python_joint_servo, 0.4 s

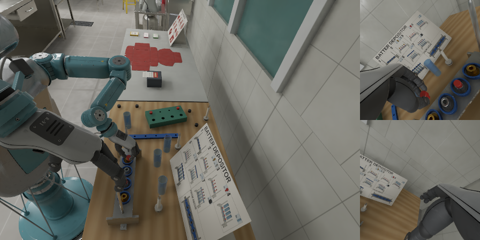R joints 121 31 -50 73 66 -114 32, 553 -250 542, 0 0 -100, 100 0 0, 96, tips 15 -12 123, 21 106 124, 4 106 125. L joints 100 23 -99 117 48 -89 103, 488 48 164, 3 0 -100, -100 -9 -3, 11, tips 15 -34 124, 24 -60 125, 6 -60 125. Torso joints 261. Base. Camera 707 -406 856, -4 73 -69, 98 16 11
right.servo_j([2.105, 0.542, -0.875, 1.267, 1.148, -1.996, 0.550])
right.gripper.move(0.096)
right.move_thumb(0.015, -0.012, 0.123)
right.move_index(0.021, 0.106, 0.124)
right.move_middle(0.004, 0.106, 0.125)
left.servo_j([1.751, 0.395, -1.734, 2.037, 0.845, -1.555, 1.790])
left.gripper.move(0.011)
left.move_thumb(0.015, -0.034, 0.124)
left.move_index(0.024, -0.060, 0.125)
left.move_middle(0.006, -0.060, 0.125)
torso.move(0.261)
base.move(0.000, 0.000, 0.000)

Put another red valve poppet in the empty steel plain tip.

right.servo_j([2.102, 0.544, -0.875, 1.271, 1.148, -1.995, 0.552])
left.servo_j([1.653, 0.309, -1.807, 1.977, 0.732, -1.541, 1.872])
left.gripper.move(0.000)
left.move_thumb(0.016, -0.044, 0.121)
left.move_index(0.023, -0.055, 0.124)
left.move_middle(0.006, -0.056, 0.123)
torso.move(0.262)
